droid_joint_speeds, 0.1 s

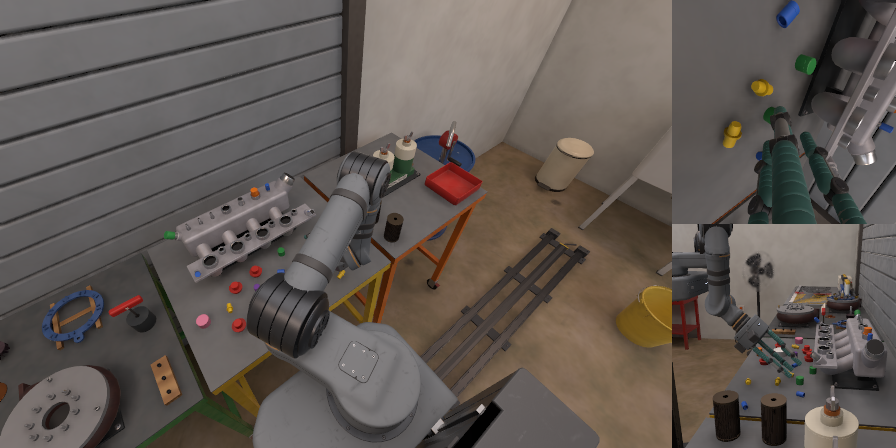R joints -21 86 70 122 -40 -63 -146, 541 -185 895, 74 0 -67, 33 87 37, 41. Torso joints 886. Base. Camera 1 122 1716, 52 -40 -76, -61 -79 0

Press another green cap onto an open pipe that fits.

[-0.01, -0.13, 0.14, -0.21, 0.09, 0.02, 0.08, 0.68, 0.000, 0.000, 0.000, 0.00]
